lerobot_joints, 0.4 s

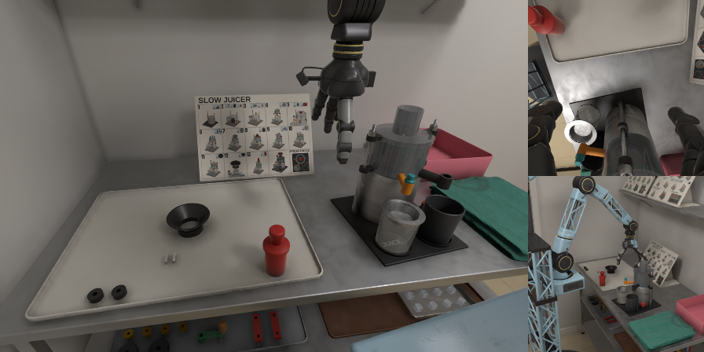R joints -8 19 -9 118 3 43 14, 608 1 257, 0 -1 -100, 95 -30 0, 148, tips 0 -87 176, 30 125 157, 0 85 178, -30 125 157. Torso joints 581. Camera 83 333 500, 83 -24 -51, -28 -96 1
{"j1.pos": -8.3, "j2.pos": 18.8, "j3.pos": -9.1, "j4.pos": 118.1, "j5.pos": 3.5, "j6.pos": 43.3, "j7.pos": 14.4, "grip.pos": 97, "thumb_x.pos": 0.0, "thumb_y.pos": -86.8, "thumb_z.pos": 176.0, "index_x.pos": 30.3, "index_y.pos": 124.6, "index_z.pos": 157.0, "middle_x.pos": 0.0, "middle_y.pos": 84.5, "middle_z.pos": 178.5, "ring_x.pos": -30.3, "ring_y.pos": 124.5, "ring_z.pos": 156.9, "t1.pos": 581.3}

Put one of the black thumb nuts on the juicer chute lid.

{"j1.pos": -14.2, "j2.pos": 21.1, "j3.pos": -3.9, "j4.pos": 119.9, "j5.pos": 1.6, "j6.pos": 38.7, "j7.pos": 12.2, "grip.pos": 78, "thumb_x.pos": 0.0, "thumb_y.pos": -73.5, "thumb_z.pos": 176.1, "index_x.pos": 30.3, "index_y.pos": 124.3, "index_z.pos": 157.2, "middle_x.pos": 0.0, "middle_y.pos": 67.4, "middle_z.pos": 178.6, "ring_x.pos": -30.3, "ring_y.pos": 124.7, "ring_z.pos": 156.7, "t1.pos": 581.3}
